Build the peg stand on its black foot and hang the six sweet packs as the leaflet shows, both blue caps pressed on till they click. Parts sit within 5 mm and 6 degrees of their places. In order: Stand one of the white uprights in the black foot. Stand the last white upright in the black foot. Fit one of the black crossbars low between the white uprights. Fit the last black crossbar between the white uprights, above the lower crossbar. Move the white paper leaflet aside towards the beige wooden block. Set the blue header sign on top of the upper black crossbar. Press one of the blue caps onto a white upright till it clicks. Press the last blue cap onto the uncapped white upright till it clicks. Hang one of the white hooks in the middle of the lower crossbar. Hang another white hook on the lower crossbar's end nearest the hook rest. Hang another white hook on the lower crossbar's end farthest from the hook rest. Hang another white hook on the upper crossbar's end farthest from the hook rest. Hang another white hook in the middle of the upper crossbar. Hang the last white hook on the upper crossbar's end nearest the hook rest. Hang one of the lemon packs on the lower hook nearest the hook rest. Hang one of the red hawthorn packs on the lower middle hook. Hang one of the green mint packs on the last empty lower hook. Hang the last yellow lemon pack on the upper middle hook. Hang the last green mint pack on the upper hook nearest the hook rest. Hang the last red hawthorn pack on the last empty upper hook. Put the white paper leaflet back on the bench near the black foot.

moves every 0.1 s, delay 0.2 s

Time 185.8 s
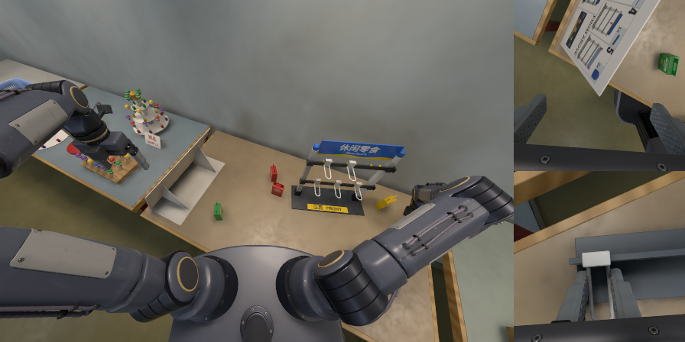C555 R680699311529591472430500428023e623588293 L399610333500600500600500500110e421534259 E500554

R494474500500496501500e496478491
R485464504501489503500e492466485
R475458506501481505500e487457481
R466453508501474506500e482451476
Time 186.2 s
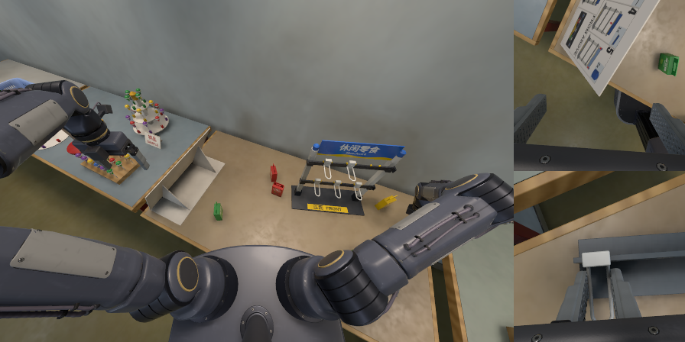C555 R680693311530592473432500426023e622583291 L399610333500600500600500500110e421534259 E500554

R462451509501470507500
R460450510500468508500
R459450511500468509500
R459451512501468508500
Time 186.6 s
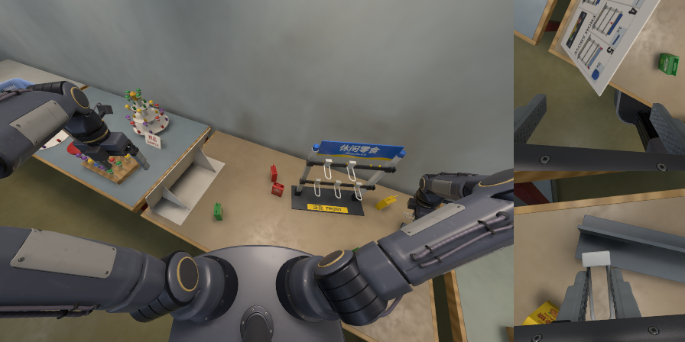C555 R667675314530594484461497408023e615564281 L399610333500600500600500500110e421534259 E500554

R461450513502467507500
R463450515502466505500
R464450518502465504500
R466453521503465503500
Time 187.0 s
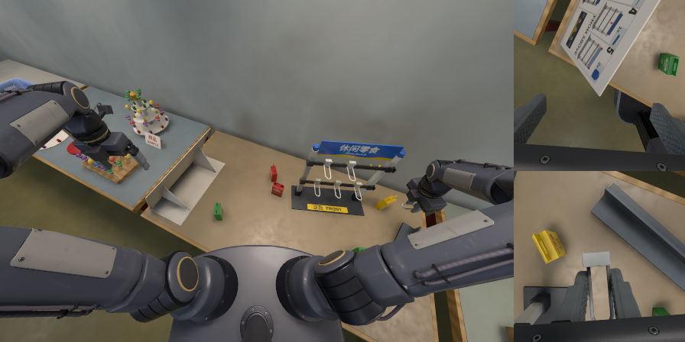C555 R651655320524597498507497400023e604548269 L399610333500600500600500500110e421534259 E500554

R468455523504465502500
R469462523504465500500
R469469523505464499500
R470481522506464498500
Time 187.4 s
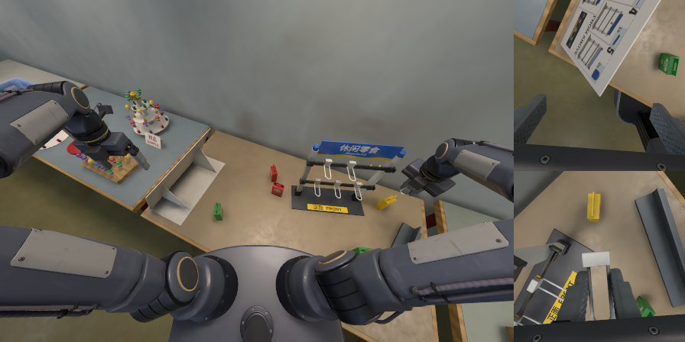C555 R637635328518598513554501416023e593540261 L399610333500600500600500500110e421534260 E500554

R471490522507464496500
R471498521507465495500
R474502519506469495500
R480503514505476496500
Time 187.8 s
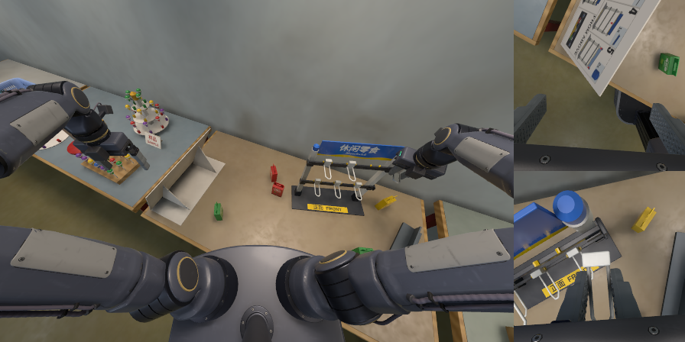C555 R626626337512596526586504448023e588537258 L399610333500600500600500500110e421534260 E500554

R487502509504484498500
R494500503502492499500
R498500500
hold
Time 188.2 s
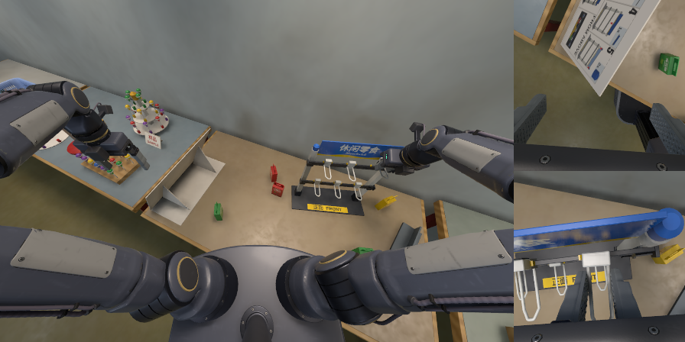C555 R616627345505593537599500488023e588537258 L399610333500600500600500500110e421534259 E500554

hold
R500501499
R500503500
R500507500500501500500
